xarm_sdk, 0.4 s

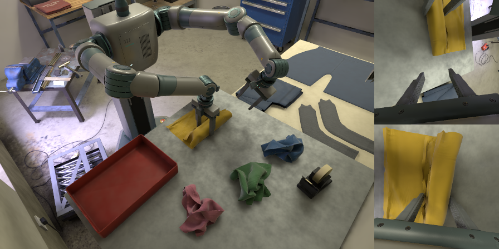R 612 -16 22, 0 0 -100, 100 -2 0, 73. L 686 187 111, -42 1 -91, -91 1 42, 69. Base. Camera 1134 -585 887, -51 45 -73, 70 71 -5
right.set_servo_cartesian([611.9, -16.2, 22.2, -179.9, 0.0, 89.0])
right.set_gripper_position(484)
left.set_servo_cartesian([686.1, 187.2, 110.6, 154.9, 0.1, -91.0])
left.set_gripper_position(460)
base.move(0.0, 0.0, 0.0)

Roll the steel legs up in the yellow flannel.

right.set_servo_cartesian([617.1, -16.1, 22.4, -180.1, -0.3, 89.0])
right.set_gripper_position(345)
left.set_servo_cartesian([686.1, 187.0, 110.6, 154.9, 0.2, -91.0])
base.move(0.2, 0.0, 0.0)
